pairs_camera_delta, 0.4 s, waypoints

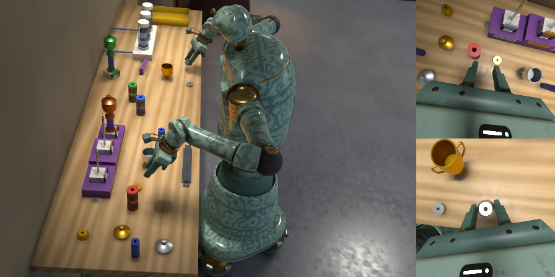R -99 -397 2368, -56 72 42, -27 -63 73, 38. L -204 107 1589, -57 64 52, 0 -63 78, 34. Base. Camera 1259, 9 -77 -63

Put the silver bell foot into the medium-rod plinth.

R: position x=-1 y=+0 z=-4 rotation rx=-0.2 ry=-0.2 rz=+0.1 grip=-10 | L: position x=+0 y=+0 z=+0
